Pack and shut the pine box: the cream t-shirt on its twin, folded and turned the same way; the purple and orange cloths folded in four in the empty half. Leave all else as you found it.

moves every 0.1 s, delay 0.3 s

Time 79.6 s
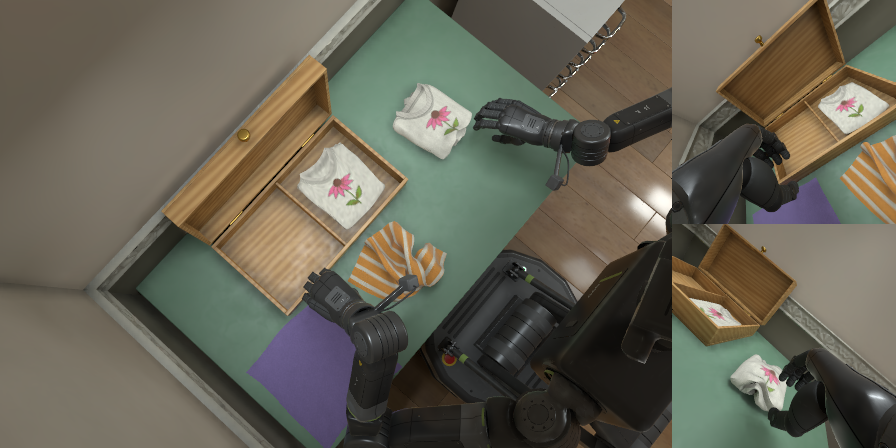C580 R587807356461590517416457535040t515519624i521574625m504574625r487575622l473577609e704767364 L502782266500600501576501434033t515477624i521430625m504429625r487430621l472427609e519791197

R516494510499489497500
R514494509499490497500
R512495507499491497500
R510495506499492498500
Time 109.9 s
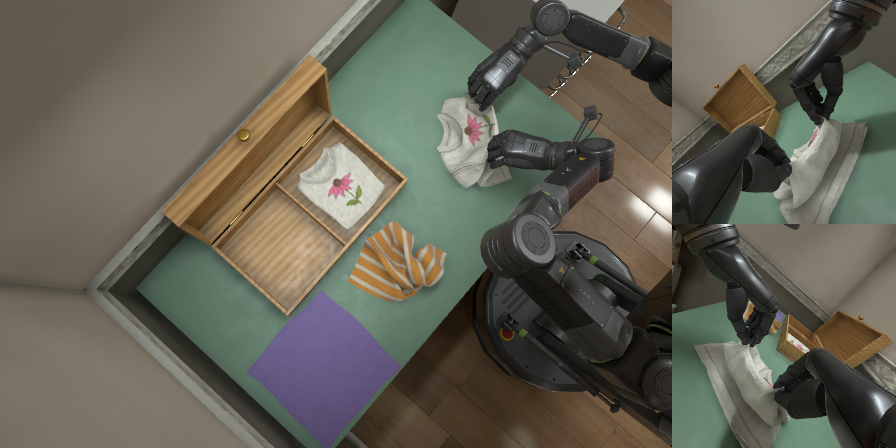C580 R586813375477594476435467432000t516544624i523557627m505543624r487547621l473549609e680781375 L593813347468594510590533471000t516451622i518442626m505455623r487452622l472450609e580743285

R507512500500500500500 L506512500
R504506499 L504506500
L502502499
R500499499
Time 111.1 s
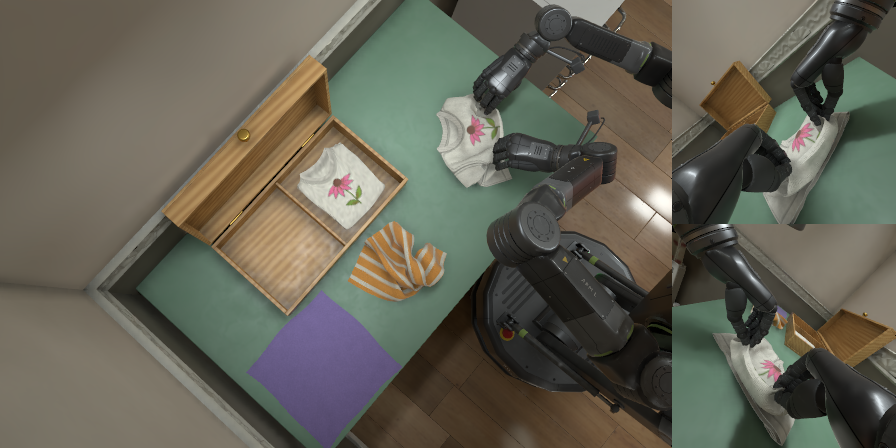C580 R589820376477594475435466432000t516544624i523557627m506543624r487547621l473549609e684785376 L597821348468594511590534471000t516451622i518442626m505455622r487452622l472450609e583748289

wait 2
Rt504532482
Rt503527486i496479491m499497497r500503501l499502500 Lt503478487i502519492m500501499r500497500l500498501
Rt500505496i498498498m499511501r500512501l497512501 Lt500500498i503504498m500492501r500489501l498490501
Rt499483501i497513500m499527503r499520501l498523501 Lt499521502i501488500m499475503r499478501l499479501
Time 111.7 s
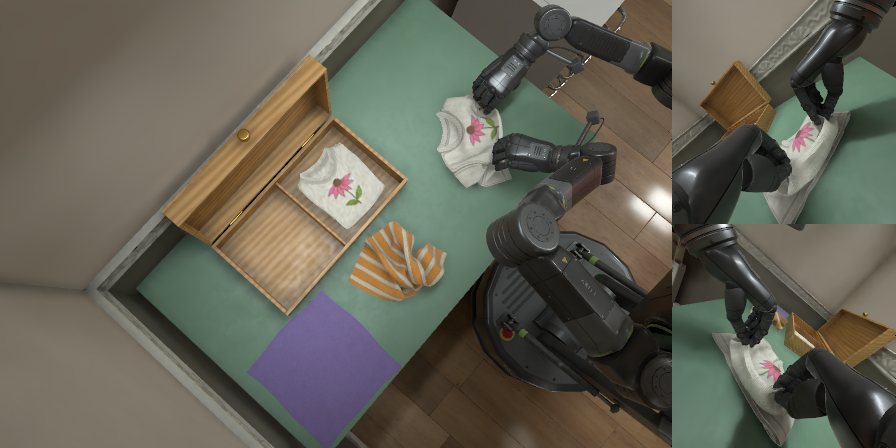C580 R589820376477594475435466432000t516544624i523557627m505543624r487547621l473549609e684785376 L596821348468594511590534471000t516451622i518442626m505455622r487452622l472450609e583748288

Rt500474503i494517499m499526502r500520500l501522500 Lt499524503i501484500r500476501l501477500
Rt500471502i497518498m500518500r501512499l502513499 Lt498528502i501485499m500486501r501486499l502485499
Rt500486500i498509498m500509499r501509499l502507499 Lt499515500i501493499m500491500r501493499l502493499
Rt500496500i499503500 Lt499506500l501497499
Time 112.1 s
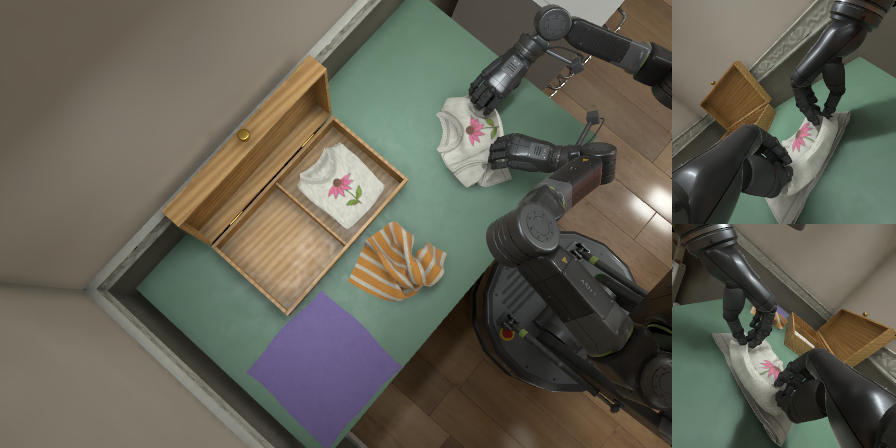C580 R589820376477594475435466432019t515532624i523566627m504566626r487565622l471570611e684785376 L596821348468594511590534471019t516467624i520432626m504435625r487432623l471431611e583748288

Rt500501500r500504500 Lt500501500
Ri500499500
hold
hold
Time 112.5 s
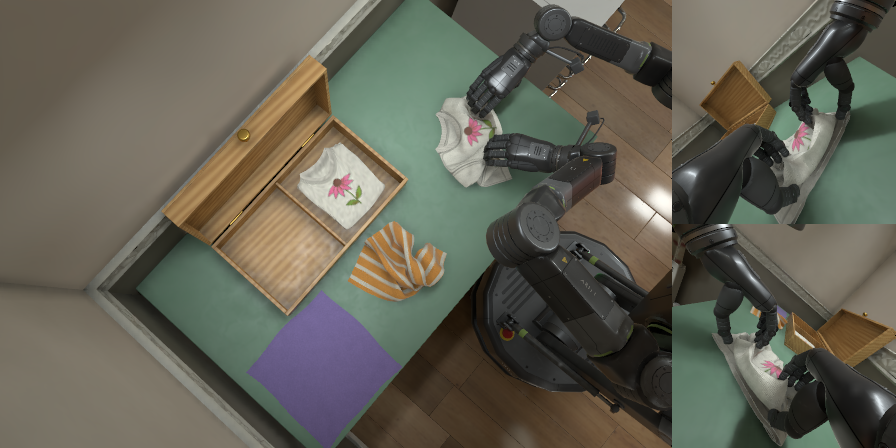C580 R589820376477594475435466432041t515519624i521575625m504574625r488575621l473577610e684785376 L596821348468594511590534471041t515481624i521425625m504426625r488425622l473423609e583748288

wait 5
R502495501 L502495498
R504488505 L506488496
R506481508 L509482493
R507478509 L511479492
R509480508501502500500 L508480491500501500500
R511483505501506499500e519494510 L504483490499503500500
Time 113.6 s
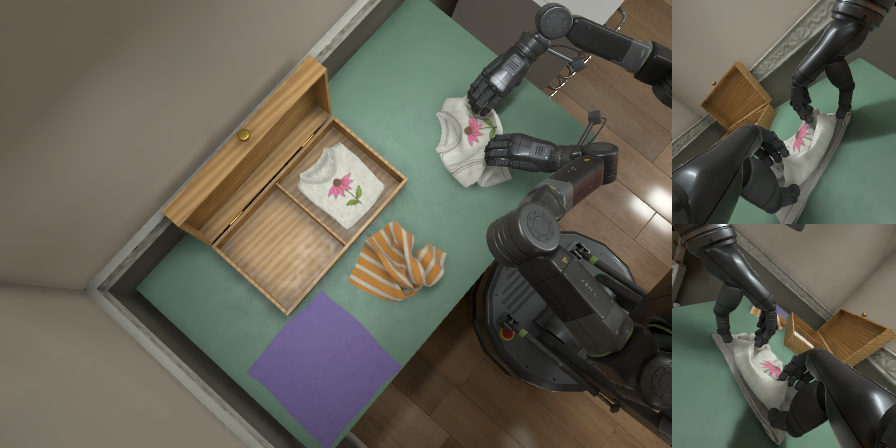C580 R590818377477594475435466432041t515519624i521575625m504574625r488575621l473577610e684783377 L598818347468594511590534471041t515481624i521425625m504426625r488425622l473423609e583746288

R514487501501510497500 L499486488499505499500
R516488499501512497500 L498488488499506499500e489485486
R517488498501513497500 L496488487500507498500
R517488498501513497500 L496488486500507499500
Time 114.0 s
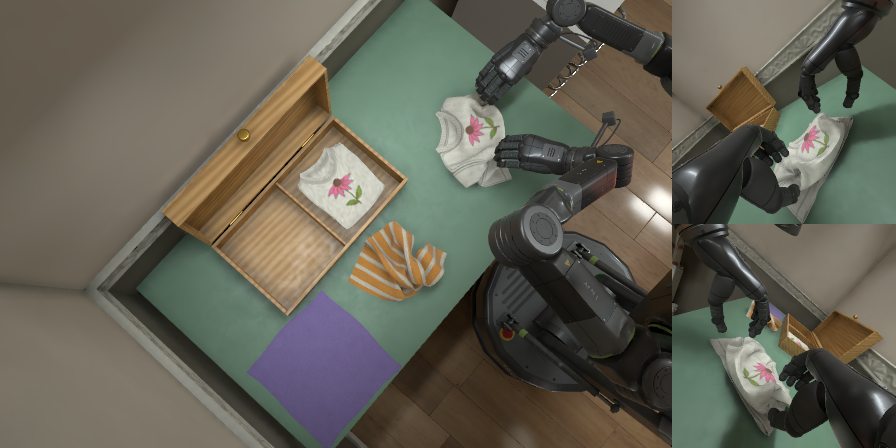C580 R594811380476594477431467435041t515519624i521575625m504575625r488575621l473577610e691781380 L600811344468594511589534469041t515481624i521425625m504426625r488425622l473423609e581741286

R517488498501513497500 L496488486499507499500
R517487499502513497500 L497488486499507499500
R517487499502513497500 L497488487499507498500
R517487499501513498500 L496488486499508498500
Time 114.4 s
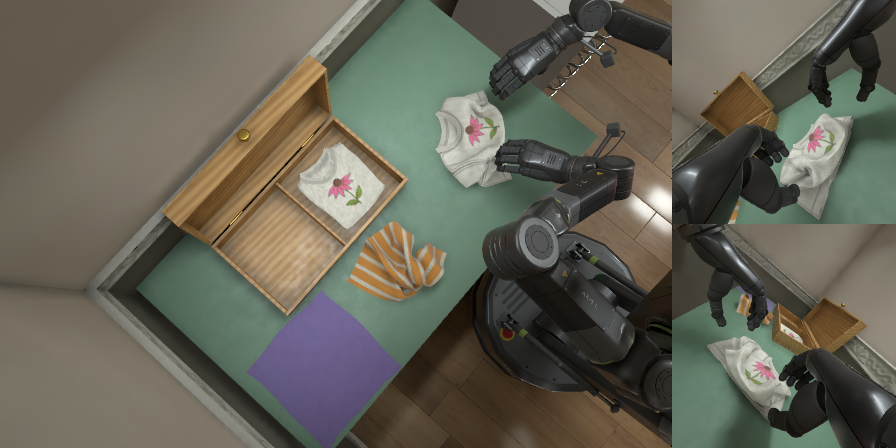C580 R600806381477596483419471448041t515519624i521575625m504575625r488575621l473577610e704780384 L599807339471595513586532460041t515481624i521425625m504426625r488425622l473423609e577736279

R517488498501513498500 L496488486499508498500
R517488498501513497500 L496488487500507499500
R516488499501513497500 L497489488500506499500
R515489499501512497500 L497489488499506499500
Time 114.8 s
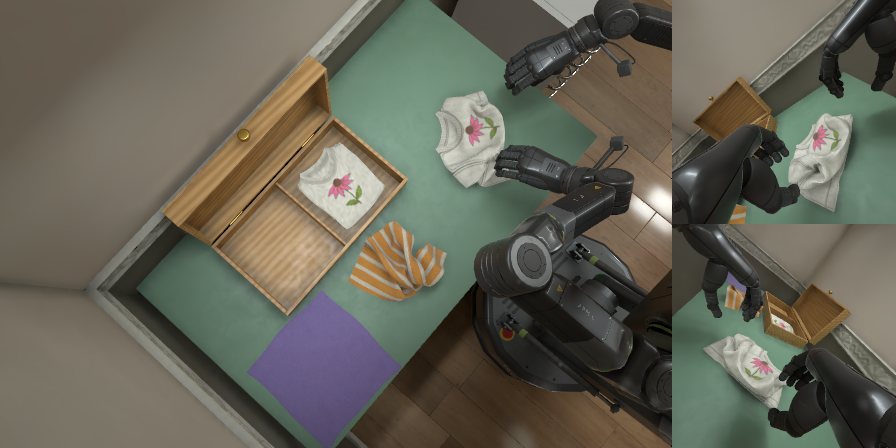C580 R607802381477597489410475463041t515519624i521575625m504575625r488575621l473577610e715776386 L598802334475596515582529451041t515481624i521425625m504426625r488425622l473423609e572732270

R514490499501511497500 L497490488499506499500
R513490499502510497500 L497490489499506499500e493490479
R512491499501509498500e512489501 L497491490500506499500
R511491499501509498500 L497492491500505499500
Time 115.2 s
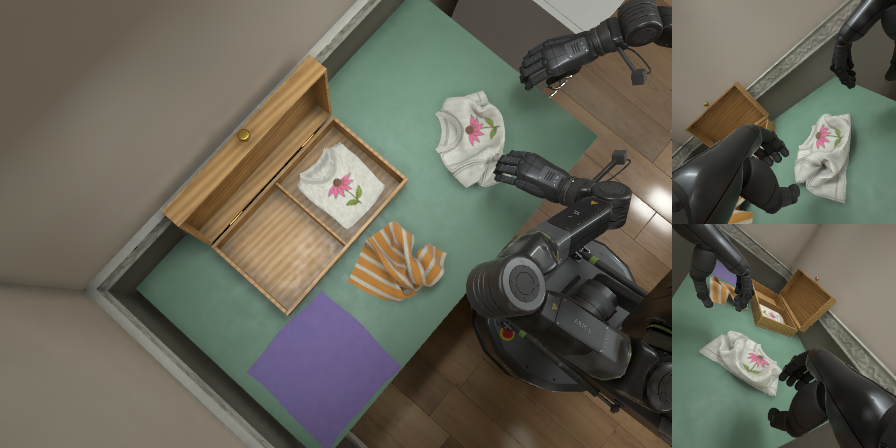C580 R614798381480598494404479479041t515519624i521575625m504575625r488575621l473577610e722772387 L597798329478596516578528443041t515481624i521425625m504426625r488425622l473423609e568730262

R508493499501506499500 L499494493500503499500
hold
R501499499
hold
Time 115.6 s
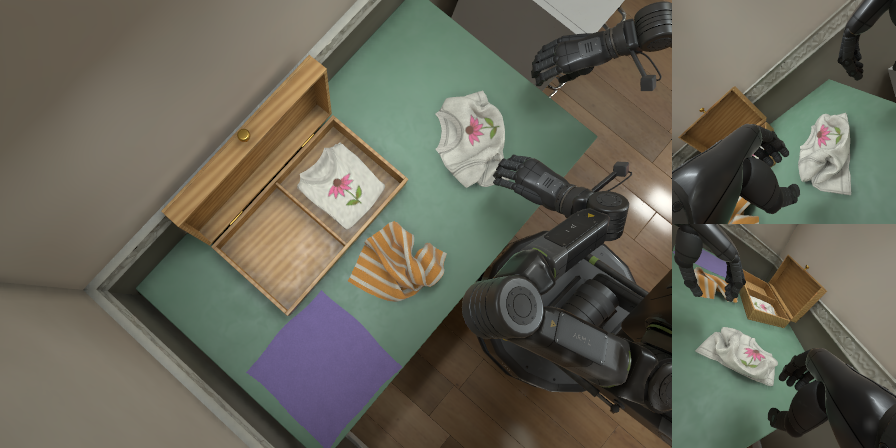C580 R619794381482598498402482492041t515519624i521575625m504575625r488575621l473577610e727769387 L596795326480596517573526438041t515481624i521425625m504426625r488425622l473423609e566727255

L500499499
R500499498500501500500t500503500i500498500m500497500r500497500l500498500 L499499499t500497500i500502500m500503500r500503500l500503500
R501499498500503499500t500504500i500499500m500499500l500497500 L497501500499502500500t500496500i500500501m500501500
R502499498500506499500t501513498i500494500m500497500 L495503502499504499500t501488498i500505500m500502500
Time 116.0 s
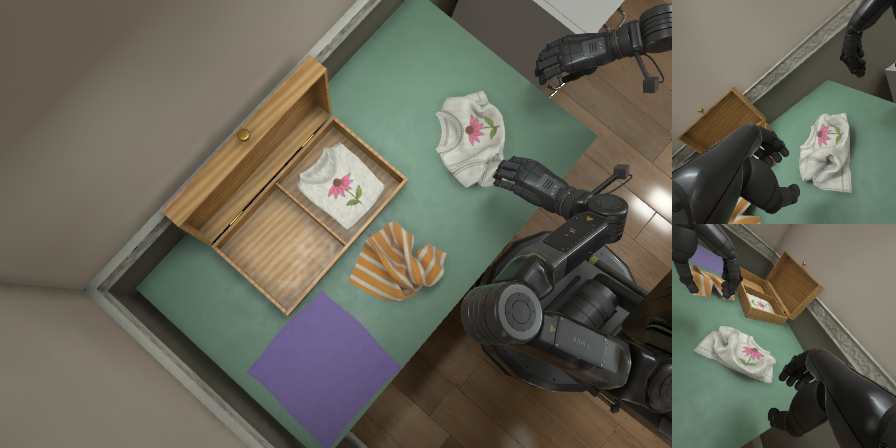C580 R619794382482598499402482492041t515519624i521575625m504575625r488575621l473577610e727769387 L596795326481597517573526437041t515481624i521425625m504426625r488425622l473423609e566727255

R503499498500508499500t500501500i500500501m500500501 L492505504498507499500t500499500i500503500
R503499496500509499500t500507499i500496500m500497500 L490507506498509499500t500494499i500504499m500503500
R503499496499510499500t499495501i500501500m500499500 L488509508497510499500t499505501i500500501m500501500
R503500496499511499500 L486510509497512498500t500504501i500499501
